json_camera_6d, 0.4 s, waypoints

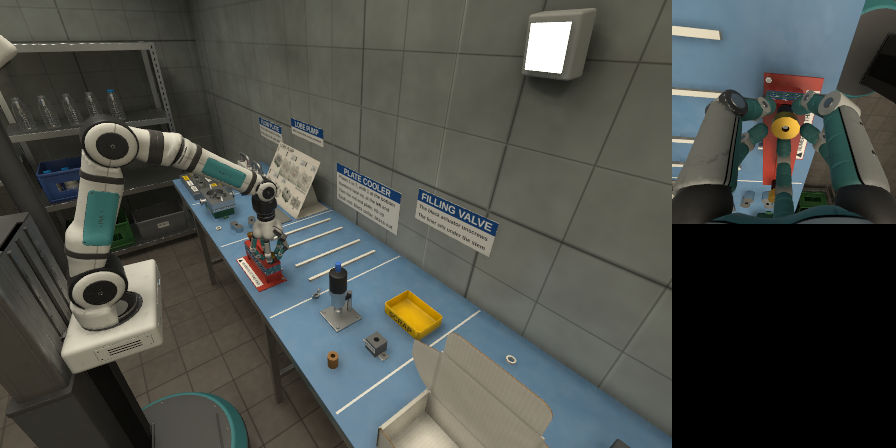R -229 108 1130, 0 86 51, -97 -12 20, 40, tips 0 -28 147, 26 -9 146, 16 23 146, -16 22 147, -26 -9 146. Base. Camera 786, 0 -86 -51
{"arm": {"position": [-0.229, 0.108, 1.130], "rotation": [-0.233, 0.491, -0.840, -0.972, -0.119, 0.200], "gripper": 0.040, "thumb": [0.000, -0.028, 0.147], "index": [0.026, -0.009, 0.146], "middle": [0.016, 0.023, 0.146], "ring": [-0.016, 0.022, 0.147], "little": [-0.026, -0.009, 0.146]}, "base": [0.000, 0.000, 0.000]}

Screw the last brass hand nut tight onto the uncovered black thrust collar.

{"arm": {"position": [-0.228, 0.107, 1.130], "rotation": [0.409, 0.459, -0.788, -0.912, 0.205, -0.354], "gripper": 0.027, "thumb": [0.000, -0.021, 0.147], "index": [0.019, -0.006, 0.147], "middle": [0.012, 0.017, 0.147], "ring": [-0.012, 0.017, 0.147], "little": [-0.021, -0.006, 0.147]}, "base": [0.000, 0.000, 0.000]}
